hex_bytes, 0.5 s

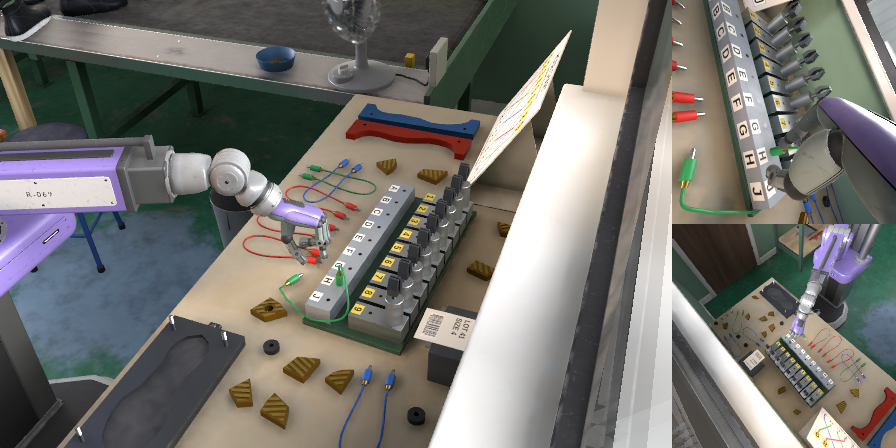R -81 858 1020, 15 95 -27, 97 -9 24, 9, tips 15 28 122, 15 67 123, 6 36 87, -8 31 78, -18 32 71. Base. Camera 962, -3 61 79, 100 4 0

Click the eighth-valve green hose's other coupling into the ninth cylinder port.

8E16288409209C4E5CE74800800800800800800800800800800800800800800800800800800
